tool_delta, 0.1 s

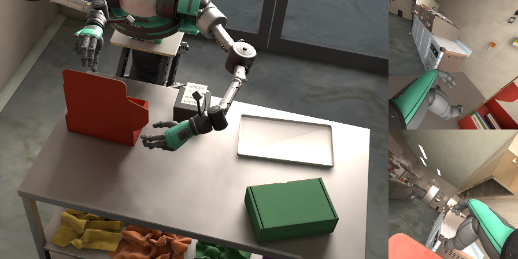R -256 1107 1284, -6 63 -78, -9 -78 -62, 70, tips 15 4 124, 24 89 125, 6 89 125, -9 40 66, -21 40 60. L -71 1314 1207, -79 44 43, 48 0 88, 53, tips 15 -13 124, 24 -80 126, 6 -81 126, -10 -40 66, -22 -39 60. Base. Camera 1474, 4 73 68, 100 -5 0

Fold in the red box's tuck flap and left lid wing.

R504491510498498499501t500500500i500500500m500500500l500500500 L508492518501501499500t500500500i500500500m500500500r500500499l500500500 B500500500
